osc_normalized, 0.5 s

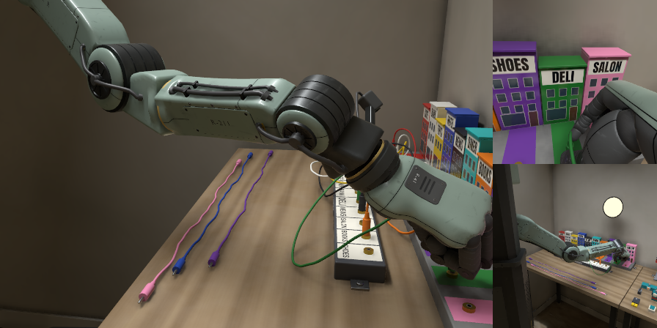R 494 -688 59, 50 16 -85, 36 -93 4, 7, tips 19 38 149, 21 75 150, 8 53 89, -13 48 80. Base. Camera 12 -1022 330, 46 84 -28, 88 -48 -1

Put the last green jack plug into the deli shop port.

[-0.005, 0.000, 0.016, 0.000, 0.000, 0.000, 1.00, 0.001, 0.036, 0.000, 0.000, -0.043, -0.001, 0.000, 0.000, 0.000, 0.000, 0.000, 0.000, 0.000, 0.000, 0.000]
